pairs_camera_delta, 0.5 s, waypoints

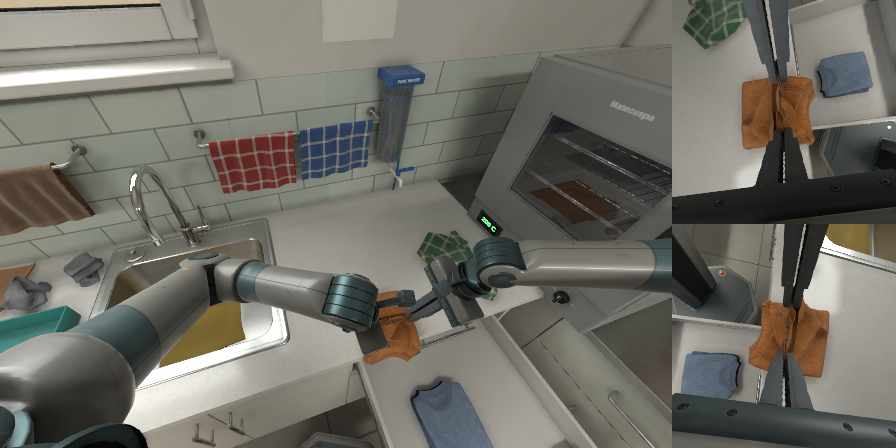R 187 221 633, -35 60 72, -25 -80 54, 5. L 88 240 614, 25 47 84, 31 79 -53, 4. Base. Head 8 45. Camera 1626, 0 -71 -71

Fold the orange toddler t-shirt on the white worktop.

R: position x=+7 y=+50 z=+15 rotation rx=+2.6 ry=-0.9 rz=+1.6 grip=+2 | L: position x=+6 y=+50 z=+14 rotation rx=+3.3 ry=-0.4 rz=-0.2 grip=-3 | base forward=+0 left=+0 turn_left=+0.0
